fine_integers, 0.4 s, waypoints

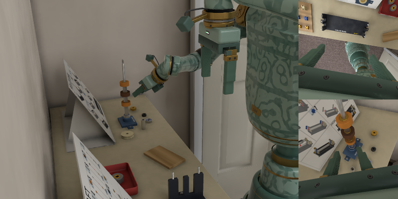R 478 -366 165, 51 -56 -65, -74 -67 0, 41. L 420 278 419, 1 -1 -100, 1 -100 1, 110. Base. Camera 722 959 671, -20 -91 -37, -97 23 -4
47812,-36599,16503,23609,-10432,10901,4064,42031,27822,41896,31351,138,87,11000,0,0,0

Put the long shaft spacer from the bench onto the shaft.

45837,-32844,7430,23461,-10604,10866,3464,42046,27818,41893,31350,138,91,11000,15,20,0
